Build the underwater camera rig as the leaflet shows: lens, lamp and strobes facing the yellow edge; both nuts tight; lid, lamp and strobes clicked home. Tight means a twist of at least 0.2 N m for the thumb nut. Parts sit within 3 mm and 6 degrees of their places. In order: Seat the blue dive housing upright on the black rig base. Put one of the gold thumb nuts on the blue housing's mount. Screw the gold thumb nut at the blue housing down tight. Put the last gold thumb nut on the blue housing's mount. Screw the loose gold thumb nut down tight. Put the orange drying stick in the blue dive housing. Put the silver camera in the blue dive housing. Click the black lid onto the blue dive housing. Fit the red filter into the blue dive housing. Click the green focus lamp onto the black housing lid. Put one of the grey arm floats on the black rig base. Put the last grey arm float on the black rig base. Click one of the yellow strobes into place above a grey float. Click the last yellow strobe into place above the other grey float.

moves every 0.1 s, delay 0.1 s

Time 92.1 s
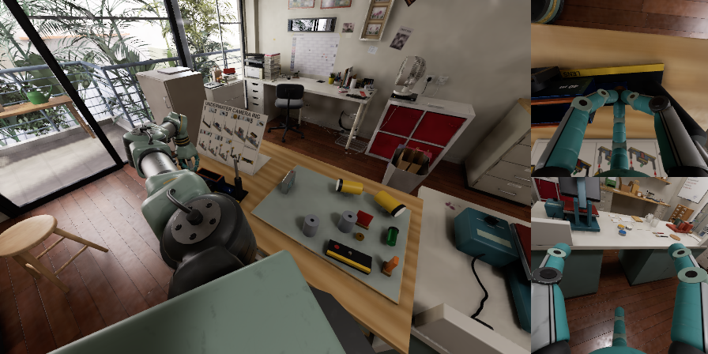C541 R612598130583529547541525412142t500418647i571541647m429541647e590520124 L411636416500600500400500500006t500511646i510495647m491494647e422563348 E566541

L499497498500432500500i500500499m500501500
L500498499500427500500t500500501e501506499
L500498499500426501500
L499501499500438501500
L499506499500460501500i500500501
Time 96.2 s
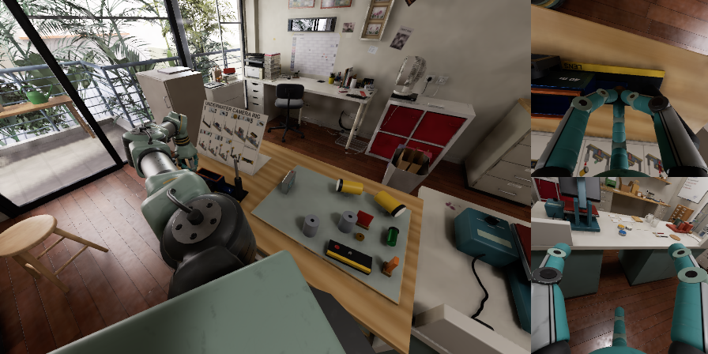C541 R613598130583529547541525412142t500418647i571541647m429541647e590520124 L410636416499600500402499478007t500511647i510494647m491493647e422563348 E566541

L499498499500426500500
L500499499500429500500
L500504499500449500500
L499508499500475500500
L499507499500513500500
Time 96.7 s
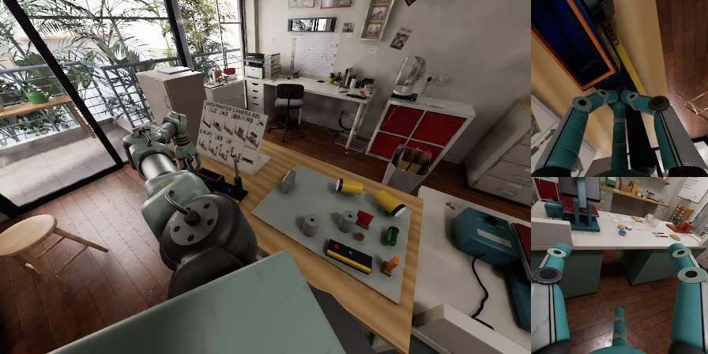C541 R613598130583529547541525412142t500418647i571541647m429541647e590520125 L411636416500600500458499409006t500511647i509494646m490494647e422564348 E566541

L499505499500543500500e501503499
L499505499500564500500e500502500
L499505499499573500500e500501500
L498505499499575500500i501500501m501499501
L498504499499572500500i502500501
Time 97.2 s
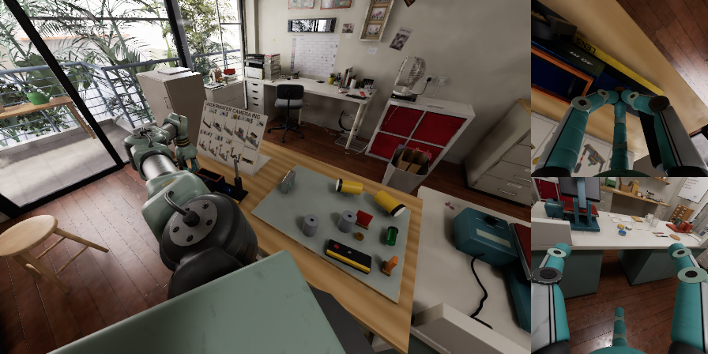C541 R612598130583529547541526412142t500418647i571541647m429541647e590521125 L410637417499600500412500452006t500512647i509495646m490495646e422565349 E566541

L499500499499553499500
L499496499499526500500t500498499i502500502
L499495499499489500500
L499495499500458500500m501498501
L499496498500437500500e499504497
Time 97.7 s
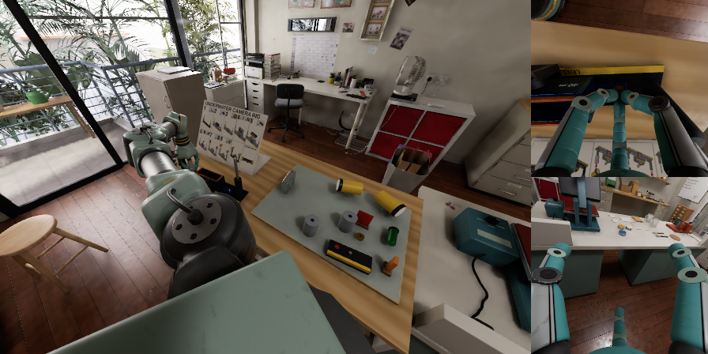C541 R613598130583529547541525412142t500418647i571541647m429541647e590520124 L410636416500600500400500494006t500511646i511495648m491494647e422563348 E566541

L500497498501429500500t500501500i499500499m500500499e498507499
L500498498500426500500m500501499
L499500499500429501500
L499504499500449501500
L500508500500475500500
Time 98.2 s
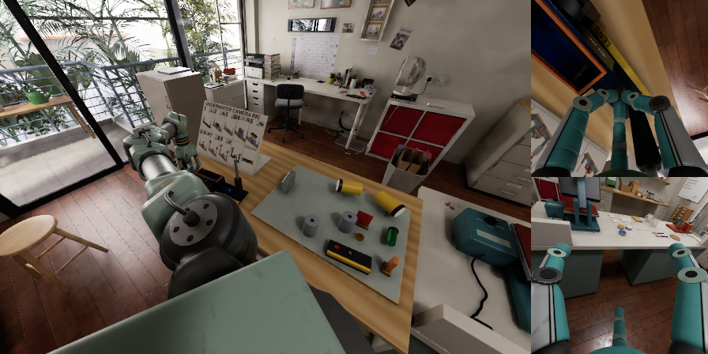C541 R613598130583529547541525412142t500418647i571541647m429541647e590521125 L410636416500600500449499414006t500511646i510495647m491495646e422565348 E566541

L499507499500513500500
L499505499500543500500
L498505499500564500500m500499501e499501499
L498504499499573499500m500498501e500500498
L498504499499575499500
